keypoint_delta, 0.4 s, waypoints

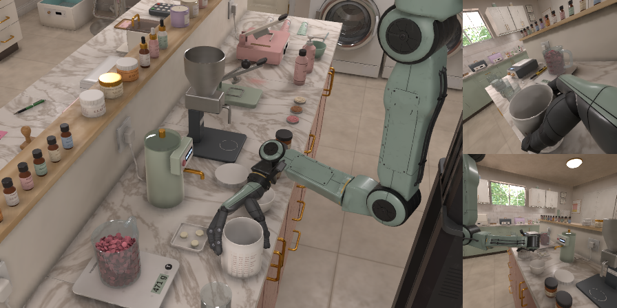R 54 934 895, 15 60 -79, -98 0 -18, 100, tips 21 -3 149, 27 117 150, 5 116 150, -16 116 146. Camera 1002, 2 59 81, 100 -3 0

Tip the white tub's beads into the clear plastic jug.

R496463524513505507484505502t498483495i501519493m500517496r500517496
